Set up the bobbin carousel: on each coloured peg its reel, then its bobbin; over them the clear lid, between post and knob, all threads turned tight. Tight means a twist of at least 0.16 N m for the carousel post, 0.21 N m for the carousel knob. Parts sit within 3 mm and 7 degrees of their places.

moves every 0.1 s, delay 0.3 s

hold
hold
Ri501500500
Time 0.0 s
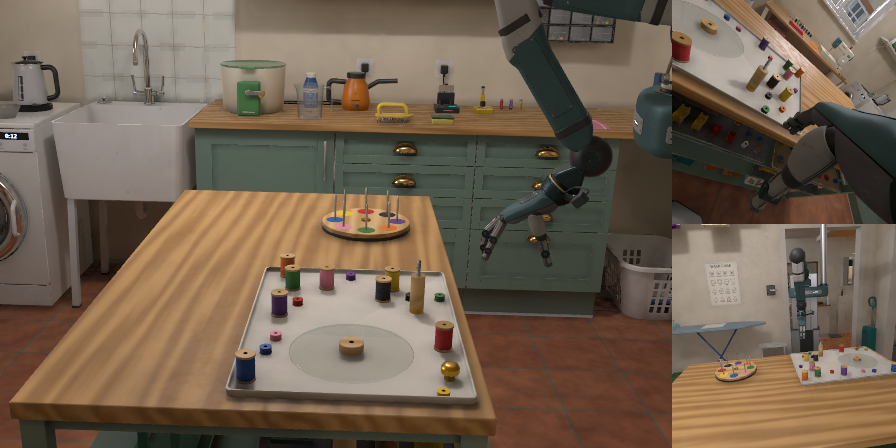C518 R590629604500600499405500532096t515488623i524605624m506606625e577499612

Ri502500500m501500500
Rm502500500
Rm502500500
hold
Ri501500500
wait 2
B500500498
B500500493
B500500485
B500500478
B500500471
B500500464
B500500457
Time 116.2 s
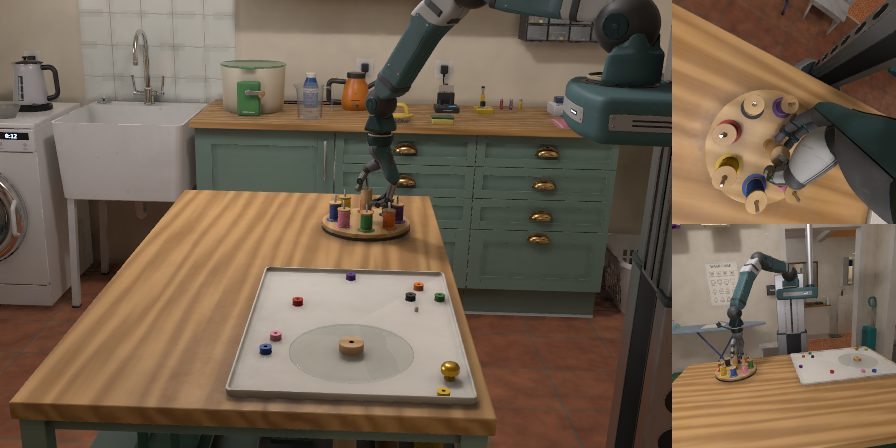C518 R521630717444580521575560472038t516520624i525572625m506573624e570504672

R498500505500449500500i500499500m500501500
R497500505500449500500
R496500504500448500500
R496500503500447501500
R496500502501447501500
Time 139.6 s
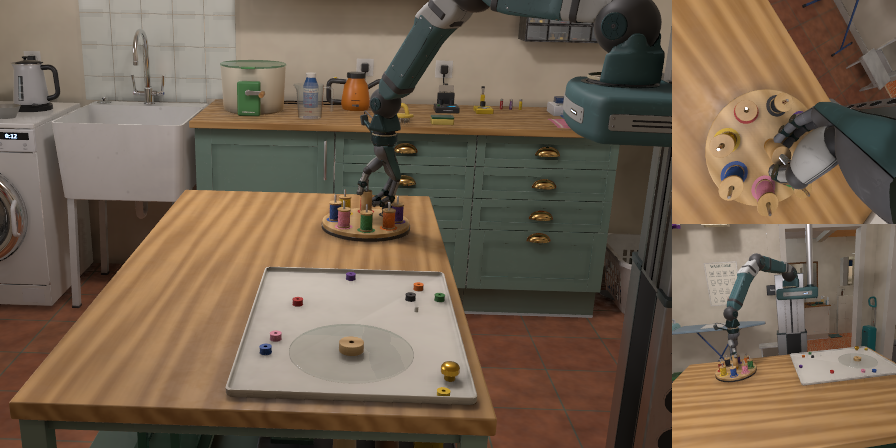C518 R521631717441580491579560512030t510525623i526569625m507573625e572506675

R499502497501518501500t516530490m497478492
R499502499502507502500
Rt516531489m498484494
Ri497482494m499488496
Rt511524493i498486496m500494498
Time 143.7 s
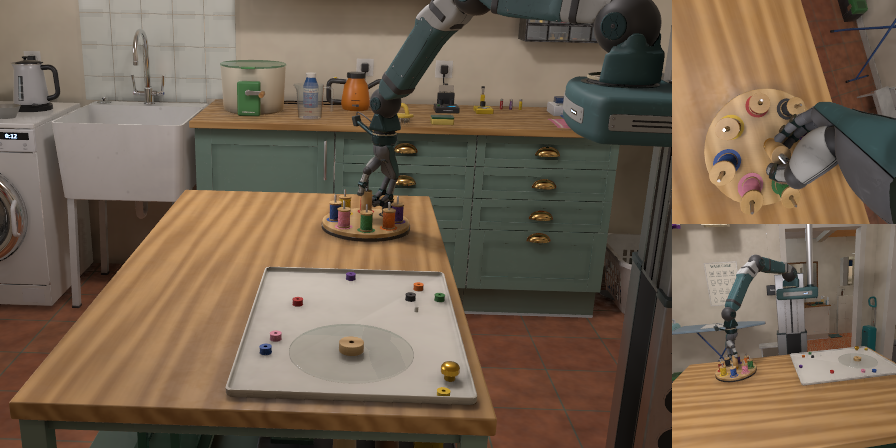C518 R521631717447580472571560537031t514525623i525570625m506573625e573507676

R501501497500528501500
R501501496501532501500t509529491m498478492
R500501495501533501500
R500501494501533501500t514529491i496485495m497477491
R499502494501531501500
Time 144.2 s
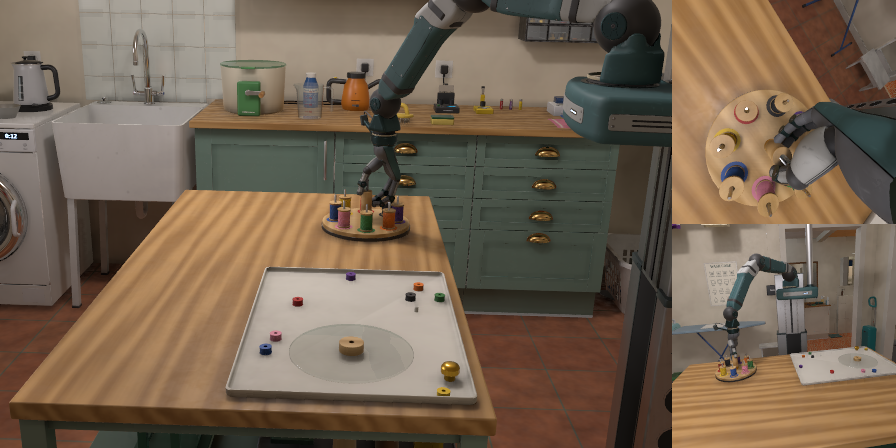C518 R521631718441580491579560511031t509525622i525568625m508574625e572506675

R499502496501520501500t517528491
R499502498
Rt516529490i496483494m500484495
Rm500489497
Rt511523493i497486496m500493498
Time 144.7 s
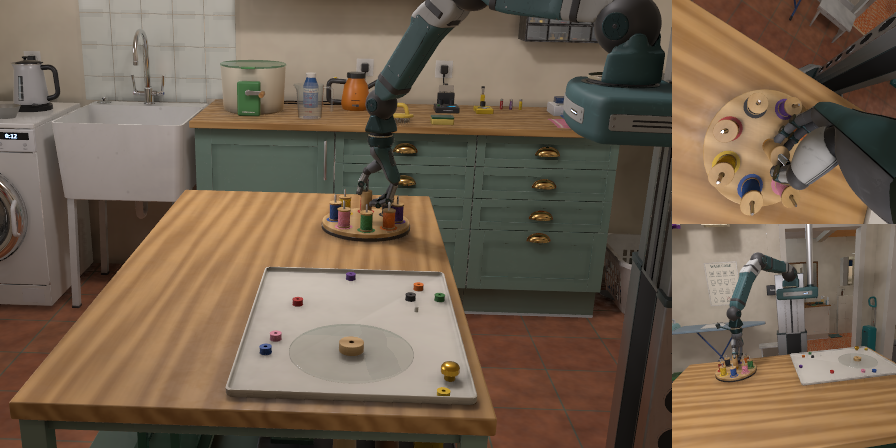C518 R521631716444581518577559475027t509526623i525568625m505568623e570505673

Rt503508498i499495499m500498499
R500501503t499499500i500501500m500501500
Rt500497500i500503500m500504500
Rt500495500i500505500m500506500
Rt503493501i499507501m501511502
Rt505492502i499507501m502512503
Rt506494501i499504500m502508502
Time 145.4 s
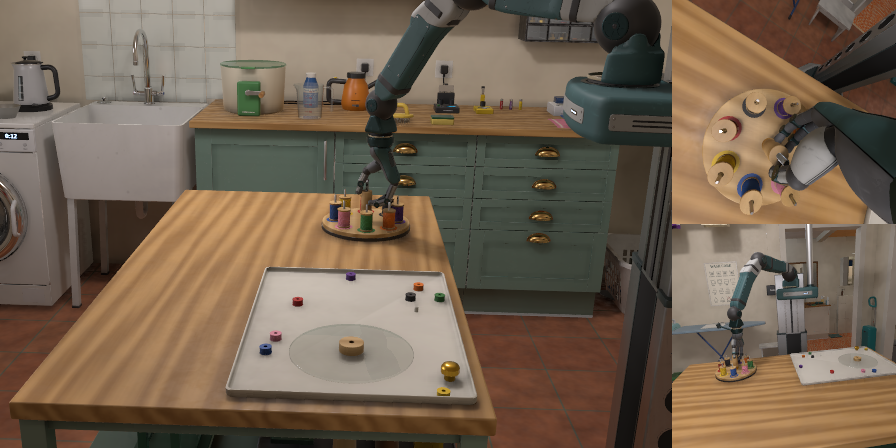C518 R521631716444580518576559474029t510523623i525570625m505565622e570505672

Rt503498501i500501500m501503501
Rt501501500m500499500
hold
hold
R500499500
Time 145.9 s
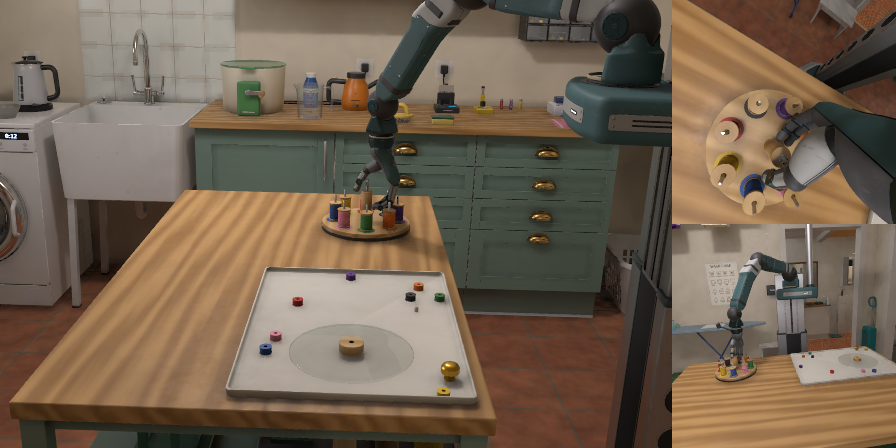C518 R521631717443580519576560475048t515515624i524578625m507578625e570504673

R500498500
R500495500
R500482500
R500468499
R500463499
R500469500
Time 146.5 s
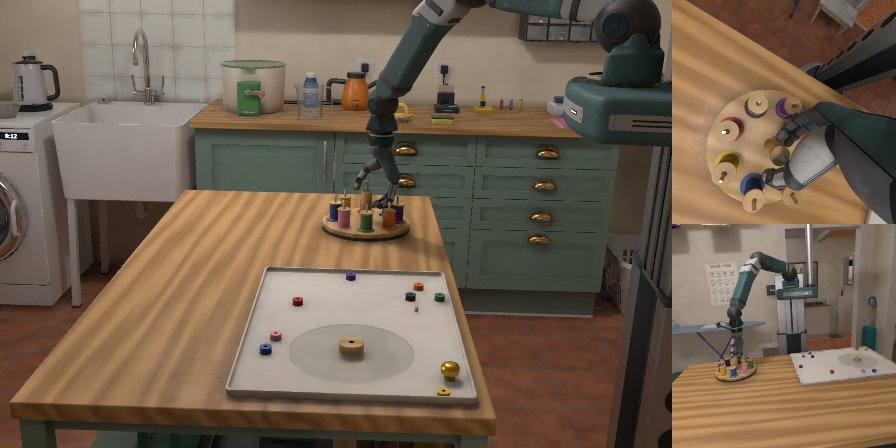C518 R521630717443580519576560475046t515516624i524578626m506577625e570503672

R500482500
hold
hold
hold
R500493493501492501500t500505500i500495500m500495500
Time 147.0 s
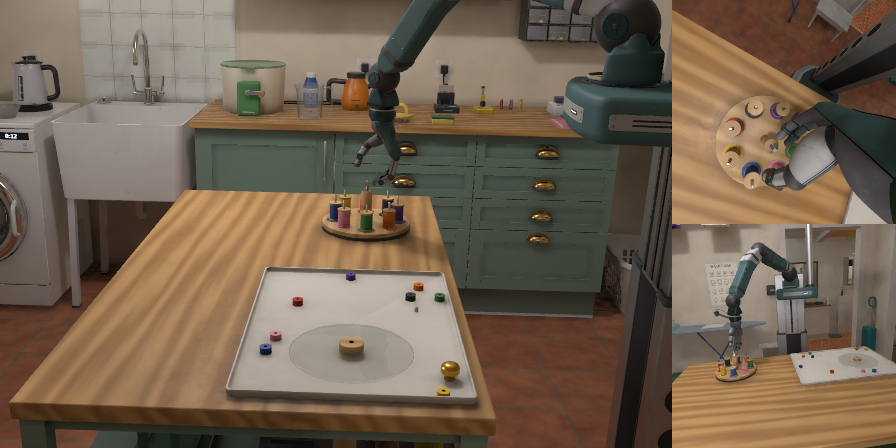C518 R521615717443580519575561475046t515516624i524578626m506577625e573491670

R499488484503482503500
R498493473505472504500i500494500
R497502466506464504500t500504500m500497500
R497508464507461504500t500507499i499496499m500497499
R496510463508460504500t500502500i500499500m500498500
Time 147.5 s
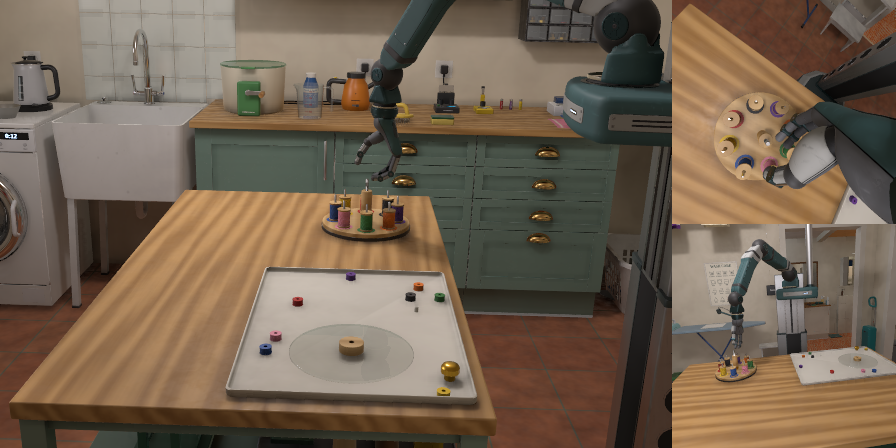C518 R520612712438577511577563490038t515520624i524573626m506573625e573487668

R496511463509460504500t500508498i499495499m500496499
R495511463510460503500t500498500i500501500m500501500
R494512463511460503500i500501500m500501500
R494512463511460502500m500502501
R494512462512460502500t500498501
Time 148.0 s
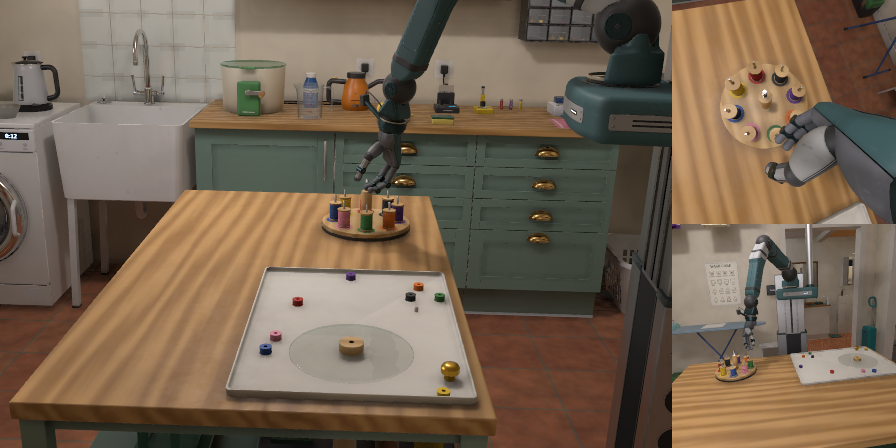C518 R518617691438574475557564551027t515527623i523568625m506569624e571482662

R493511462513461502500
R493511461513461502500
R493511461514461502500
R493511461515462502500
R493511461515462502500
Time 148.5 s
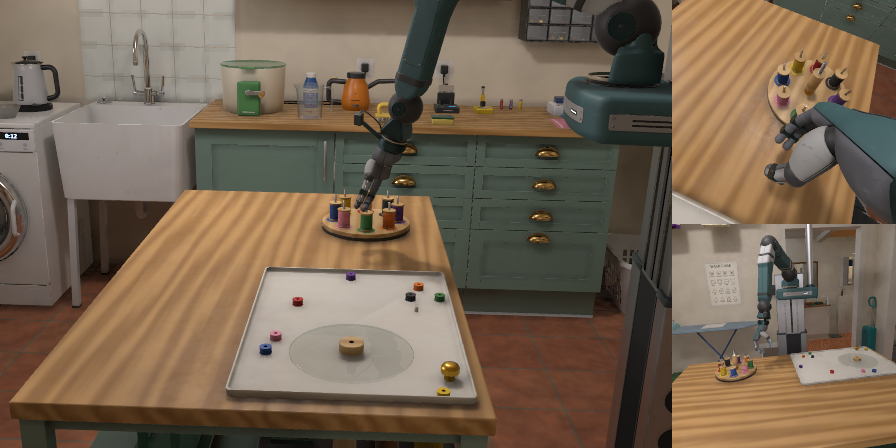C518 R515623671462581455501549587032t515523624i524570625m506571625e565484655

R494511460516462502500
R494511460516462502500
R494512459517463503500
R495513459517463503500
R496516459518464503500
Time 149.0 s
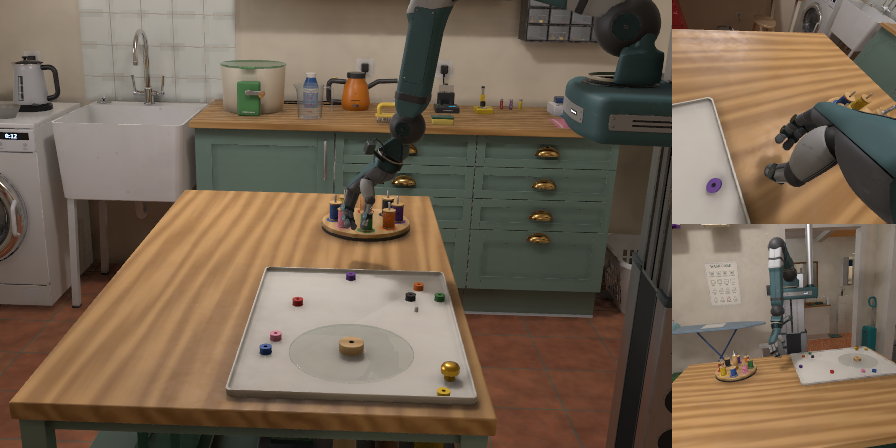C518 R513630651491593463439524575032t515523624i524570625m506571625e559489645

R496518461517466504500
R497519469514473504500
R498518478510481503500
R499511488505490501500
R500504495
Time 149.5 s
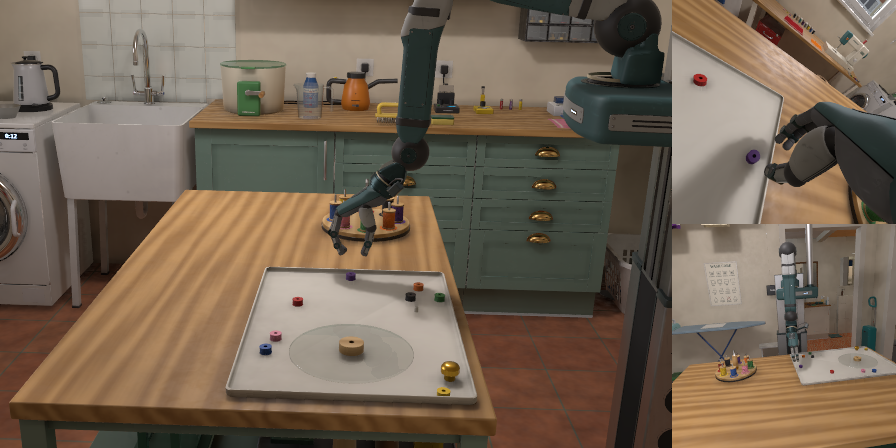C518 R511638633501600493403503525032t515523624i524570625m506571625e552497632

hold
hold
R499507499
R499514500
R500516500
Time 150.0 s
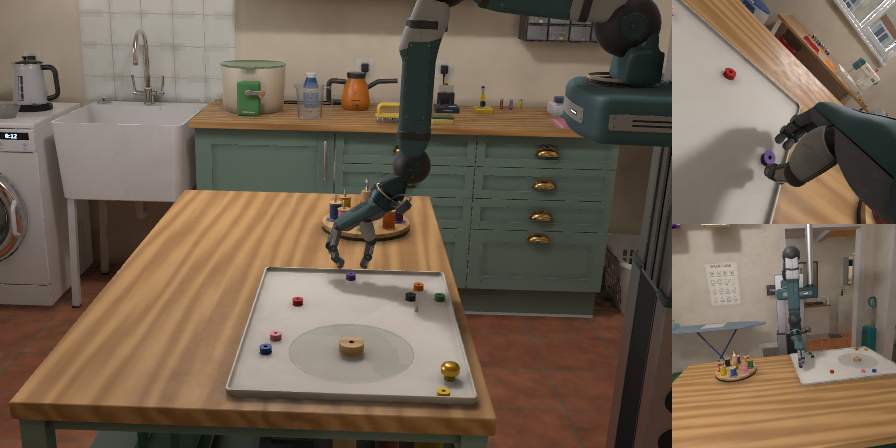C518 R510642629500600500401500513032t515523624i524570625m506571625e550502627

R500513500
R501507500
R500502500
hold
hold
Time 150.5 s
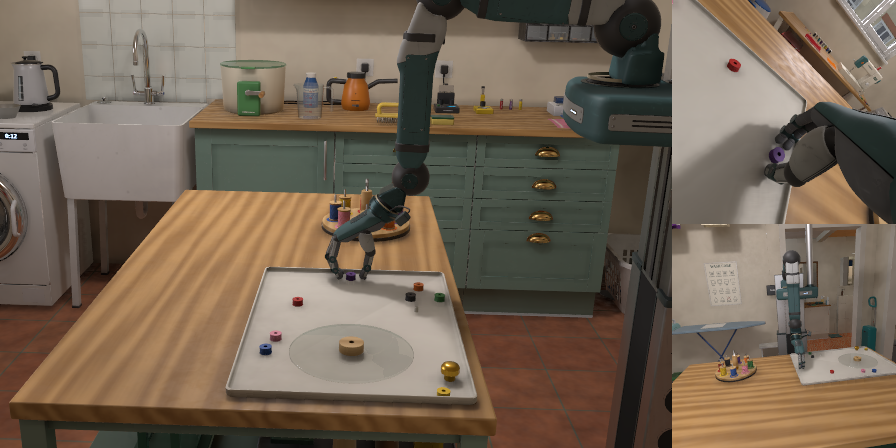C518 R510648628500600500401500513032t515523624i524570625m506571625e549508627

Rt500506500i500496500m500495500
hold
Ri500496500m500495500
Rt500506500i500496500m500495500
Rt500505500i500496500m500495500
Rt500505500i500496500m500495500
Rt500506499i500496500m500495500
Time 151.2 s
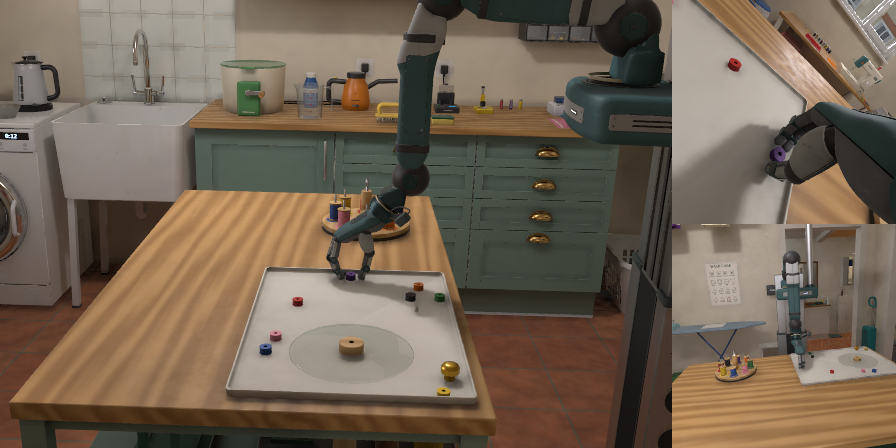C518 R510648628500600500401500513024t515527625i524567625m506566625e549508627

Rt500506499i500496500m500495500
Rt500502499i500495500m500499500
Rt500505499i500499500m500498499
Rt501510497i499498499m500497498
Rt501513496i499497498m500495497
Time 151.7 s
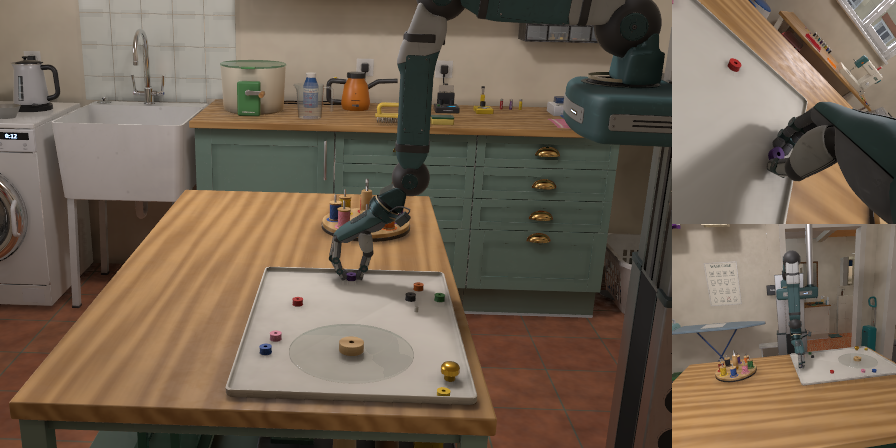C518 R510648628500600500401500513015t515530625i524561626m506560626e549508627

R500498500
R500485501i499495498
R501470504t500510497m499494498
R506466518500504500500
R511471533500508500500
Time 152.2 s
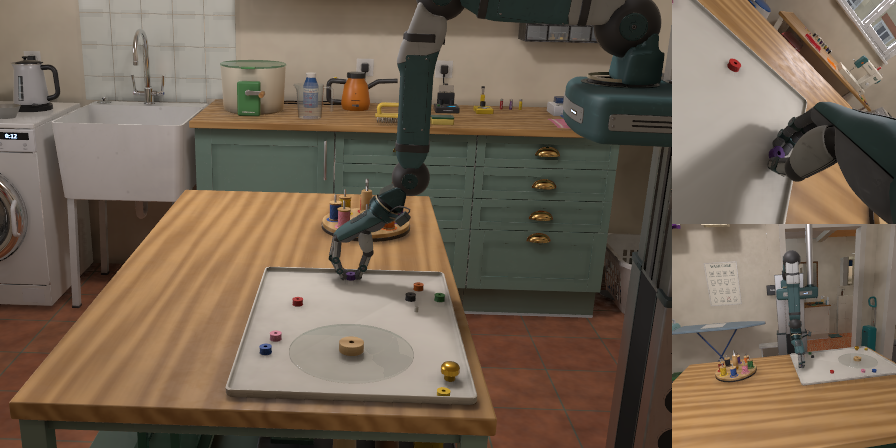C518 R510647628500600500401500513013t516533624i524562625m507560625e549508627

R514479544500511500500
R515484549500512500500
R515488550500512500500
R516491551500512500500
R517492552500513500500
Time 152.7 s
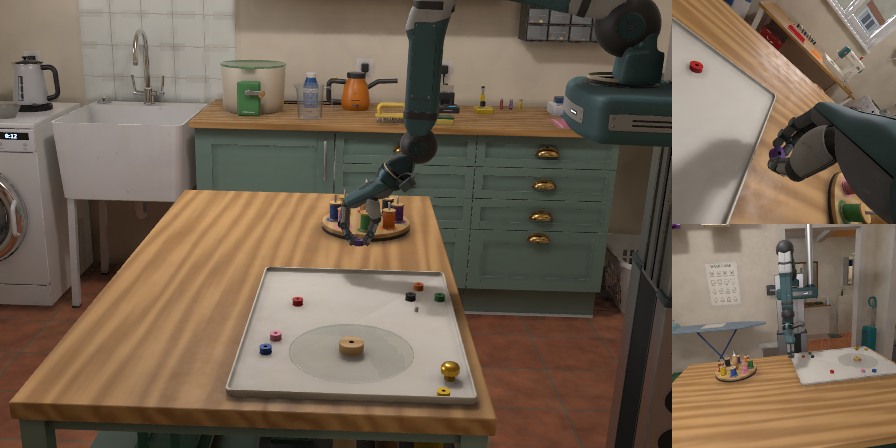C518 R515633643500600500403500525013t516533624i524561625m506559625e554493635

R517492552500512500500
R516492552500512499500
R517492552500512499500
R517492553501512500500
R517491553501511500500
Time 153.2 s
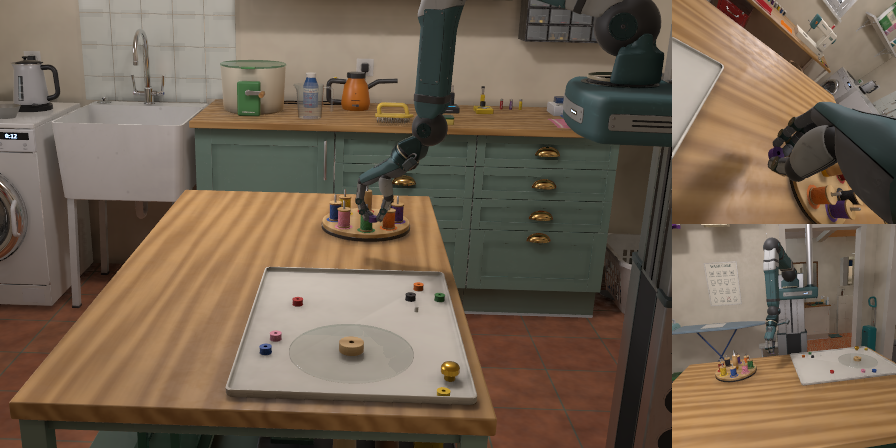C518 R524628669500600500412500547012t515533624i524561625m506559625e562488651

R517492552500511500500
R517493551500511500500
R517495552501511500500
R517498550501510500500
R514505541500508500500
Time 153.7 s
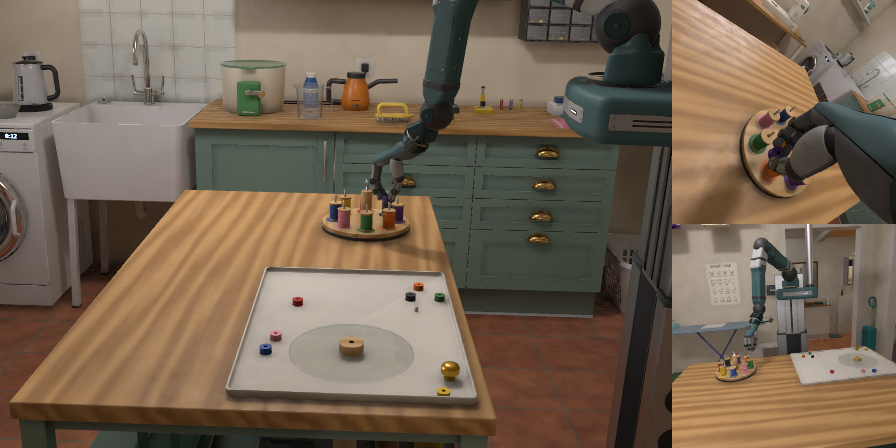C518 R532624696500600500424500565012t515533624i524562625m506559625e572485665

R510510529500505500500
R506507515501503500500
R503502506
hold
R501500500
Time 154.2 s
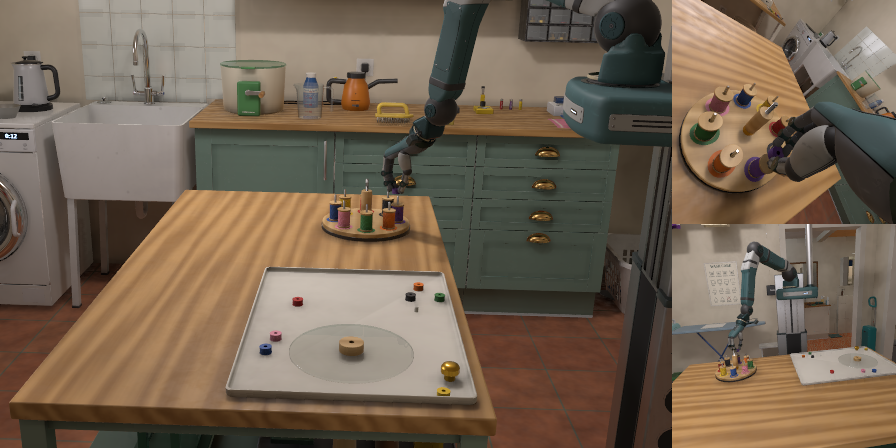C518 R539625716500600500434500575012t515533624i524562625m506559625e580489675

hold
R501503500
R502505501
R501507501
R500509500
